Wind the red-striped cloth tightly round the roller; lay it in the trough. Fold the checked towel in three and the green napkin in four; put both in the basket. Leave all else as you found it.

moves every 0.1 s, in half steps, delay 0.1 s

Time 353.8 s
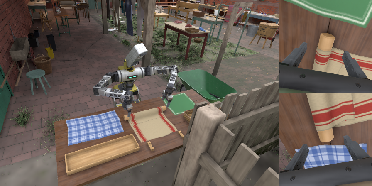C533 R486745540493598516540517410084e423699558 L577745580493599516540517410085e599684641

hold
hold
R500534504504502502491 L500534502504500502490
R498566508508502504484 L500566506508502504483
R497572510 L500572508508502504500
R497560512504500502494 L498560508504500502494e502522492
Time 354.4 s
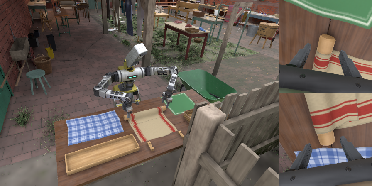C533 R485753541492598519539521410068e423703558 L577753581492598519539521410068e599687640

R495550512 L495550512
R495542514 L493542514
R489524521 L489526523
R486508529 L486508531
R484500531e474494506 L484500533
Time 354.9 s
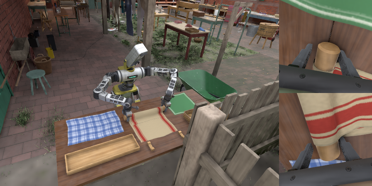C533 R484765545491597521539523411062e421708558 L575765585491597521539523411062e600692640

R484498533500500500496e476494505 L484498535500500500497
R484498533e478498505 L484498535
R486498533e478500505 L484498533500498500496
R488498527494498496500e478498507 L488498527494498496500
R489498521488498495496e473494510 L489498523488500495500
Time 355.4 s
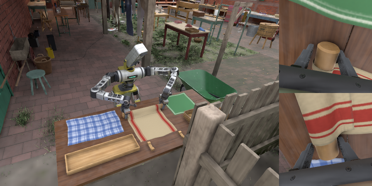C533 R479765554491597520539522411058e414707560 L570765594491597520539522411056e603691646

R491498519482500493500 L491496521482500493500
R495494514479500491500 L495494514479500491500e508486532
R500480500481500491500 L500482498481500491500
R507468484484500493500 L507468482484500493500
R514470471 L514470471490500497500
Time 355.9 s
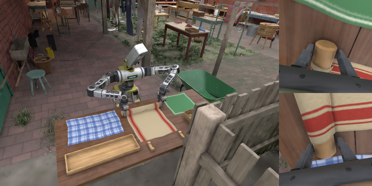C533 R478763558498600504541505409054e407706563 L569763598498600504541505409056e606688655

R516480463498500498503 L516480465
R518488459 L518488459
R518490457 L518490457
R520496457 L518496457
R520500457 L518500457e486498471
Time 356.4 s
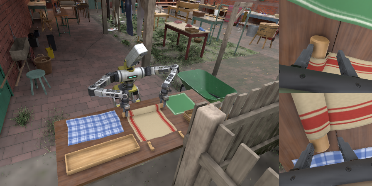C533 R482757548500600501540500409057e411703561 L573757588500600500541500409056e604686652

R520504457 L518504457e486498471
R520506457 L520506457
R518510457 L520510459
R518510461 L518510461
R512494473 L510494473
